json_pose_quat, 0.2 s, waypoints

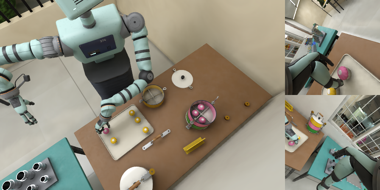R 367 -390 333, 0 0 -100, 100 0 0, 81, tips 13 -10 103, 18 89 104, 3 90 105. L 483 -150 61, 25 7 -97, -26 96 0, 31, tips 12 -10 104, 13 -69 105, 6 -37 62. Base. Camera 794 34 1020, -41 11 -90, 36 93 -6
{"right": {"position": [0.367, -0.390, 0.333], "rotation": [0.000, 0.707, 0.708, 0.001], "gripper": 0.081, "thumb": [0.013, -0.010, 0.103], "index": [0.018, 0.089, 0.104], "middle": [0.003, 0.090, 0.105]}, "left": {"position": [0.483, -0.150, 0.061], "rotation": [0.127, -0.132, 0.983, 0.017], "gripper": 0.031, "thumb": [0.012, -0.010, 0.104], "index": [0.013, -0.069, 0.105], "middle": [0.006, -0.037, 0.062]}, "base": [0.000, 0.000, 0.000]}

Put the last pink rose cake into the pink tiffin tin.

{"right": {"position": [0.366, -0.390, 0.333], "rotation": [0.000, 0.707, 0.707, -0.001]}, "left": {"position": [0.483, -0.150, 0.051], "gripper": 0.025, "thumb": [0.013, -0.014, 0.104], "index": [0.013, -0.065, 0.105], "middle": [0.006, -0.037, 0.061]}}
